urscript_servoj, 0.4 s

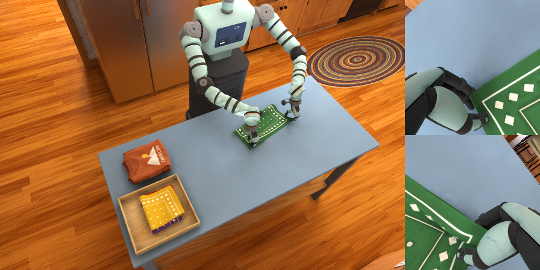R joints 69 24 -53 51 78 -86 60, 618 -119 866, -34 -1 -94, 94 3 -34, 16, tips 13 25 104, 18 53 105, 4 54 105. L joints 60 36 -53 74 82 -101 100, 564 170 864, -35 -17 -92, -83 -39 39, 16, tips 13 -25 104, 18 -54 105, 4 -53 105. Torso joints 280. Base. Camera 1230 -733 2098, -50 26 -82, 42 91 3
servoj([1.1973, 0.4104, -0.9176, 0.8828, 1.3540, -1.4971, 1.0400]) # right
rq_move(204) # right
set_thumb([0.013, 0.025, 0.104]) # right
set_index([0.018, 0.053, 0.105]) # right
set_middle([0.004, 0.054, 0.105]) # right
servoj([1.0543, 0.6271, -0.9181, 1.2834, 1.4331, -1.7652, 1.7453]) # left
rq_move(205) # left
set_thumb([0.013, -0.025, 0.104]) # left
set_index([0.018, -0.054, 0.105]) # left
set_middle([0.004, -0.053, 0.105]) # left
set_torso([0.280])
set_base([0.000, 0.000, 0.0000])

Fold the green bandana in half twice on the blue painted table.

servoj([1.1742, 0.4394, -0.9273, 0.9455, 1.2976, -1.4511, 1.0611]) # right
rq_move(184) # right
set_thumb([0.013, 0.022, 0.104]) # right
set_index([0.018, 0.057, 0.105]) # right
set_middle([0.004, 0.057, 0.105]) # right
servoj([1.0437, 0.6439, -0.9255, 1.3207, 1.3839, -1.7490, 1.7624]) # left
rq_move(186) # left
set_thumb([0.013, -0.022, 0.104]) # left
set_index([0.018, -0.057, 0.105]) # left
set_middle([0.004, -0.056, 0.105]) # left
